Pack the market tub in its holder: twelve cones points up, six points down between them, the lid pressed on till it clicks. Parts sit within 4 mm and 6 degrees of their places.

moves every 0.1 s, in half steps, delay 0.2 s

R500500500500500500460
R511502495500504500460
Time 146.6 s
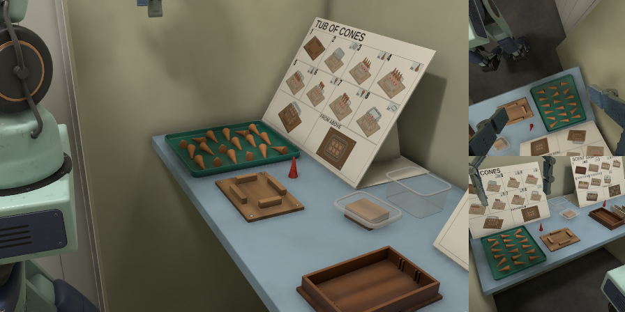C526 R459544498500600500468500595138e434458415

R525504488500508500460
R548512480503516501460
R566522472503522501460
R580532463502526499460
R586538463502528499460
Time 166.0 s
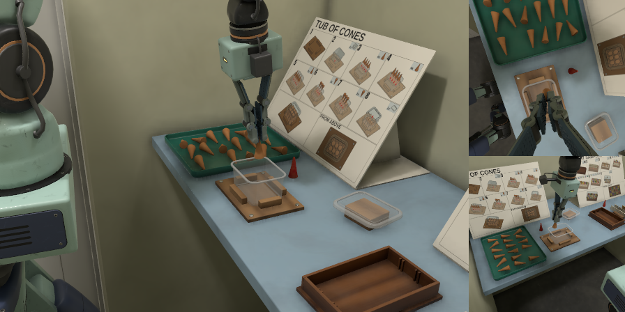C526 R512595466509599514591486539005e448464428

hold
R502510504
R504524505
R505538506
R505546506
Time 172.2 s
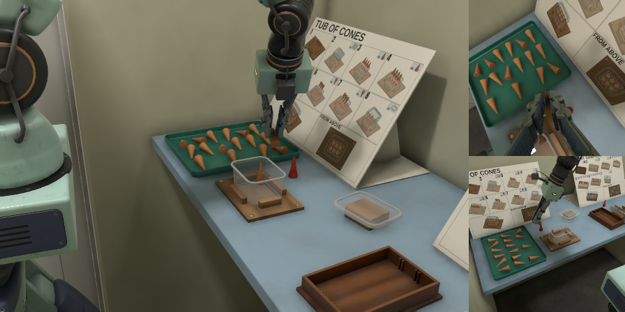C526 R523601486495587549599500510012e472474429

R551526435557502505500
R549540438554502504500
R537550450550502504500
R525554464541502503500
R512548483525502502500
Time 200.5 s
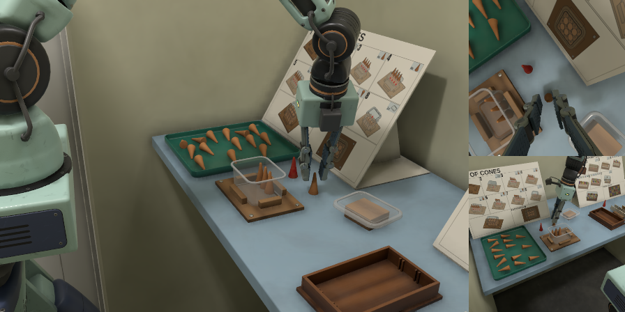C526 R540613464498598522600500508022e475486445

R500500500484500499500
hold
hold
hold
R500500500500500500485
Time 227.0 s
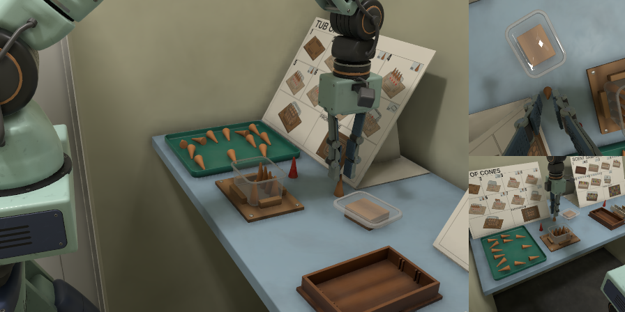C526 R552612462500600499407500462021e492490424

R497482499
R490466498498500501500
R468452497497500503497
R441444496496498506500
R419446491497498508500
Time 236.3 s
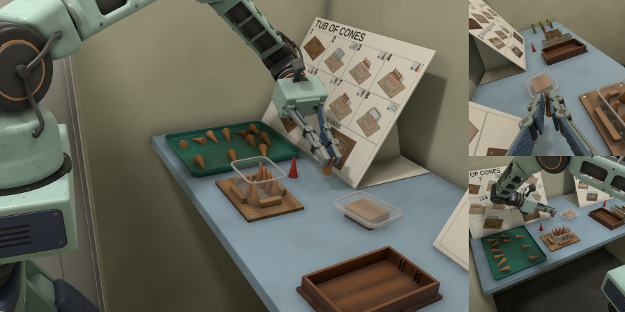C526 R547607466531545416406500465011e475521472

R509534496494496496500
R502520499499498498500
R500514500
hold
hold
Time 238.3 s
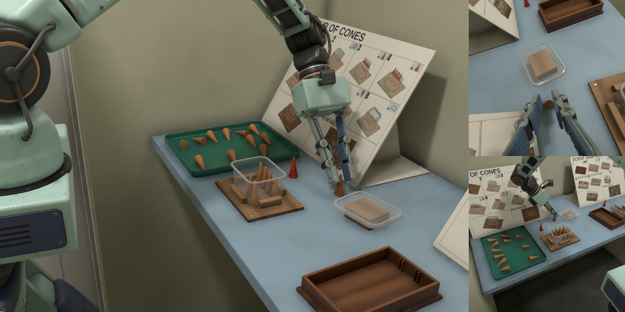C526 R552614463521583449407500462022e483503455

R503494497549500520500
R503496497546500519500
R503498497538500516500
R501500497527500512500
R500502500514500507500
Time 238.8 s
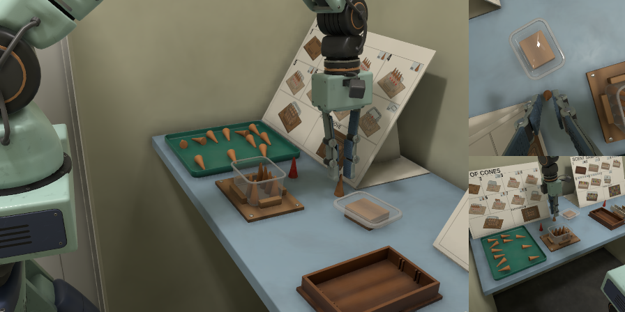C526 R552612462504599490407500462022e490490430

R500500500
R500500500501500502500
hold
R500502500500500500484
hold
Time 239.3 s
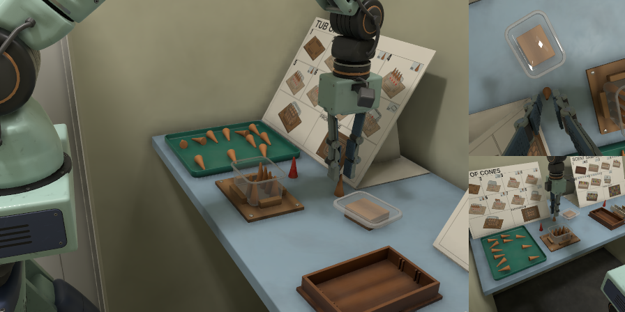C526 R552612462500600499407500462022e493490422

hold
hold
hold
hold
R500496500
R497486499
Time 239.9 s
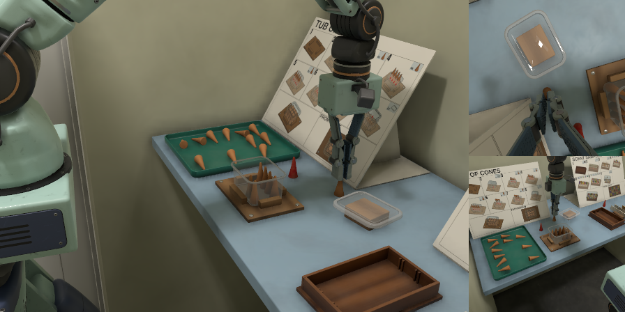C526 R552613462500600499407500462005e493490422

R494472501
R476458500499500503500
R456450500498500505500
R436452500497498508500
R423458500495498509500
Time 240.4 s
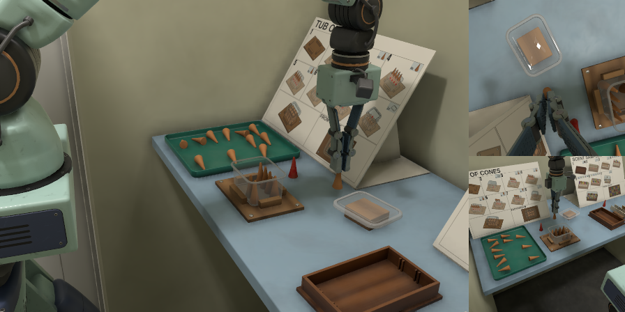C526 R550607462499600499407499462005e491486421

R417464501495498509500
R412468501497498508500
R414476500497498508500
R416482499497498508500
R426490501497498508500
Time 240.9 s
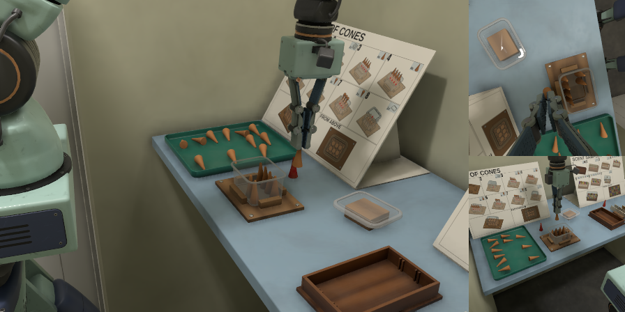C526 R530596462493600496408492461005e478475419

R438496500497498508500
R458506499
R474512501498500505500
R489510501
hold
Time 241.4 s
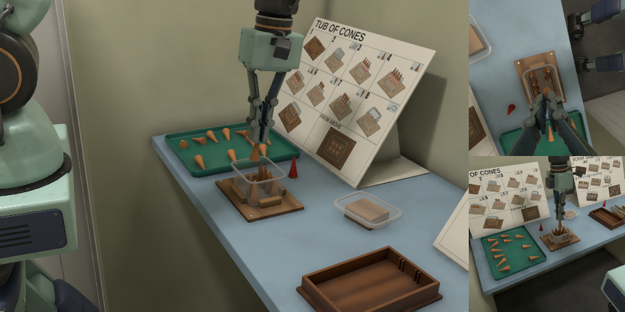C526 R512593462488599494409487460005e470469418

hold
hold
R498510501
R496524500
R495538498
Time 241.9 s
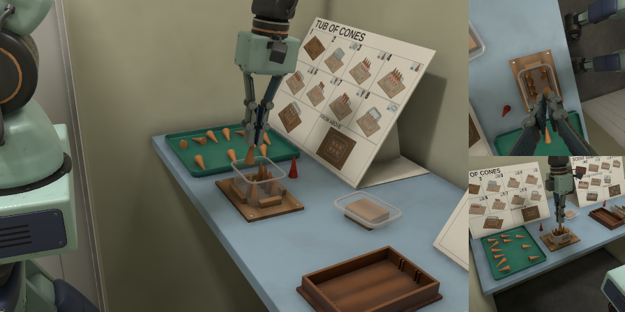C526 R510595462487599493410485460005e471470418

R494548496
R495548498
R495542498
R497528497
R497516499
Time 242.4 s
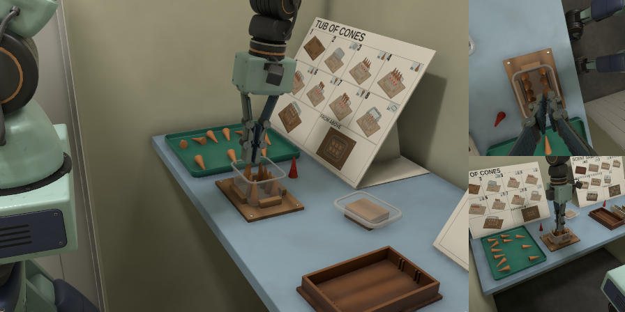C526 R509605462486599493410485460005e475473421

R500506500
hold
hold
hold
R500500500502500499504
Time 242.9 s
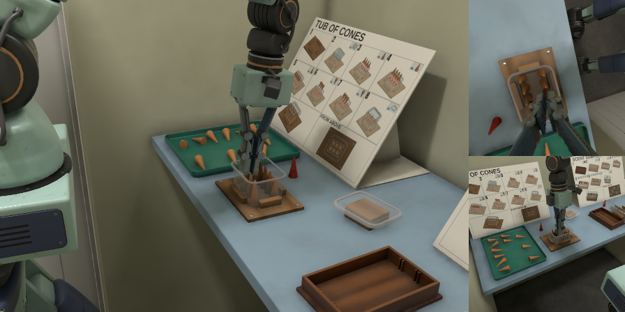C526 R509609461487599493410485460005e477475422

hold
hold
hold
R500498500
R500484500
R500468504
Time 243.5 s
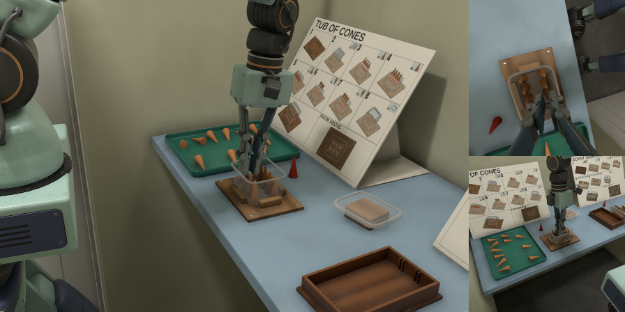C526 R509609461487599494410486460010e477474421

R501462526502502499500
R503466554504504498500
R504480580505504498500
R503496593507504497500
R504504599509504496500
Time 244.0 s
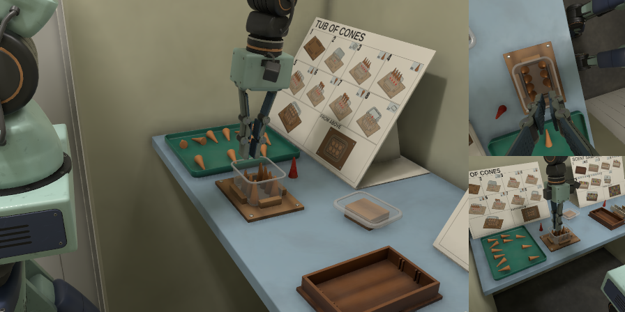C526 R509602467488599496409487461010e474472421

R506508599509506496500
R506510599509506496500
R505512601511506495500
R504514599511504495500
R504516595511504495500
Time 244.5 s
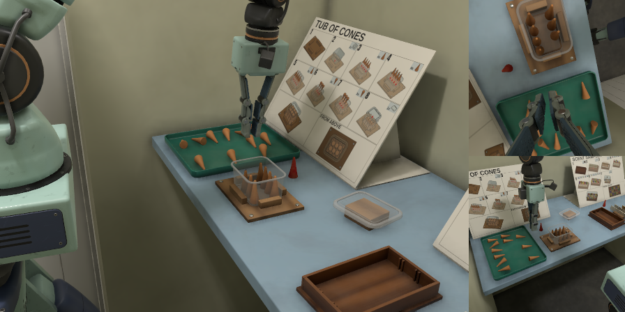C526 R510602491491600502407492464010e477479433

R504516582509504496500
R504516566507504497500
R503516545505504498500
R502518528
R501510511504500498500
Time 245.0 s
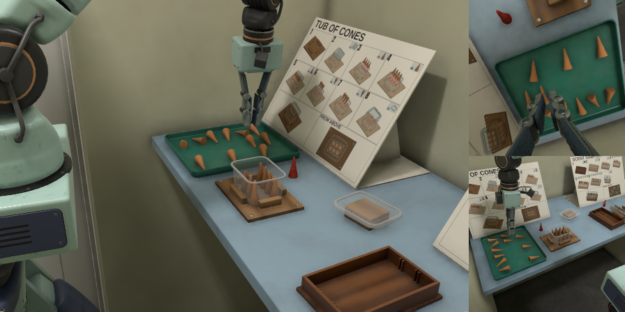C526 R511607517495599510405498467010e479488444

R502504504
hold
hold
R504508494500500500508
R506516489
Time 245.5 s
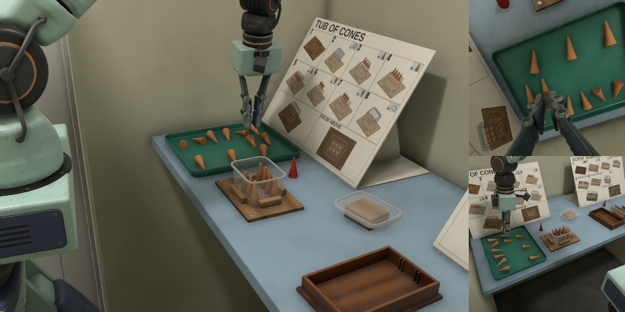C526 R511609520496599512405500468010e480490447

R507524486
R506528489
R503530492
R501532497
R500526500
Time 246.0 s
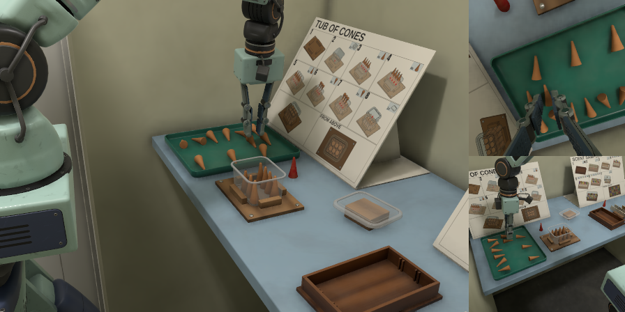C526 R512614518496599512405500468018e482492446

R500520500
R500510500
hold
hold
R500500500
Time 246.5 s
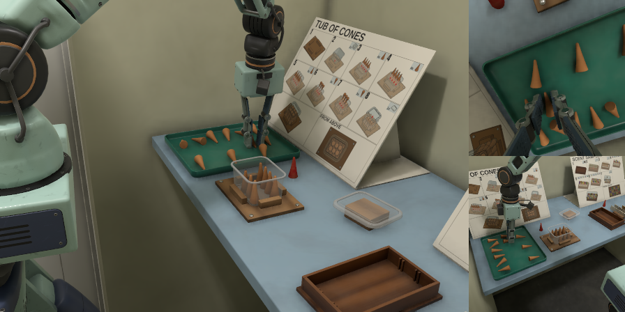C526 R512620517496599512405500468018e483495448

R500500500500500500491
hold
hold
hold
R500498500
R500482500
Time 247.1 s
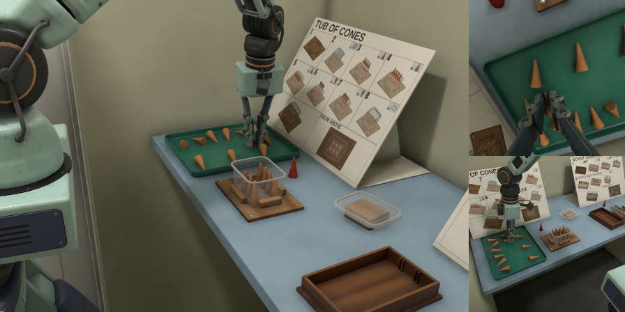C526 R512620518496599512405500468011e483495448

R504464494495500498500
R516448477480500494500
R532440459464498488500
R545442440453498484500
R552452426448498482500
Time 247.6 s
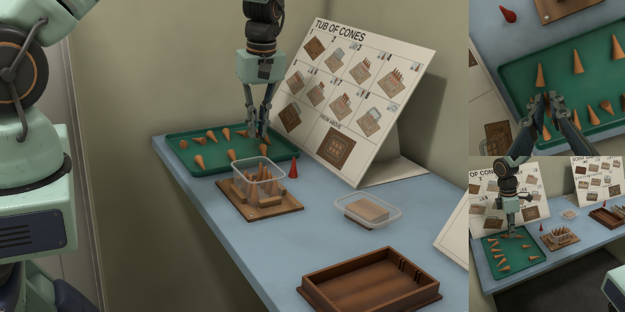C526 R515612514499600503405500468011e480492448

R559464418445498481500
R562474414445498481500
R564484414445498481500
R565492411444498479500
R561506413446496478500
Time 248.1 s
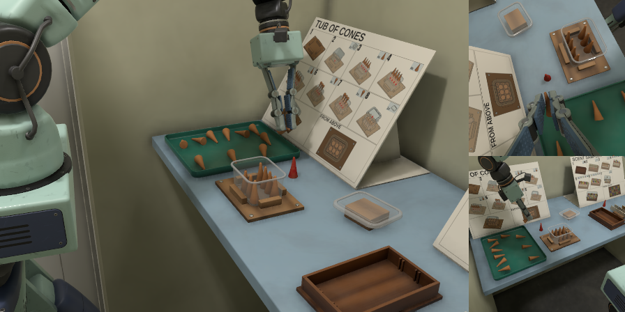C526 R530600494515589457406500466011e475496457

R560516411447496480500
R560528415449496479500
R556540420451498480500
R541548440459498483500
R530554455467498486500
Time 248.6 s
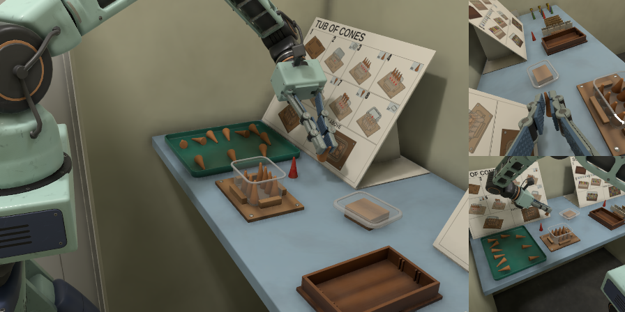C526 R546604471530556423407500464011e476514468

R516546477481498491500
R507536490491498495500
R501522497
R500514500
hold
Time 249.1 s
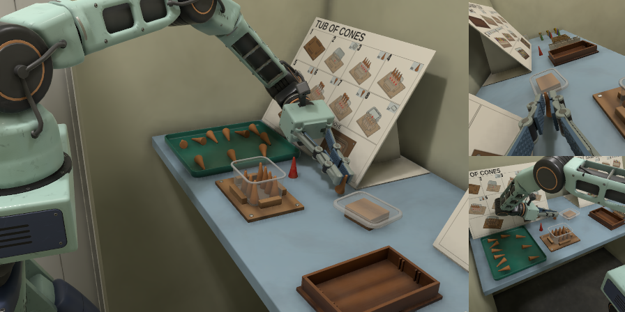C526 R551615463535536413407501463011e478536473

hold
hold
R500502500500500500510
hold
hold
hold
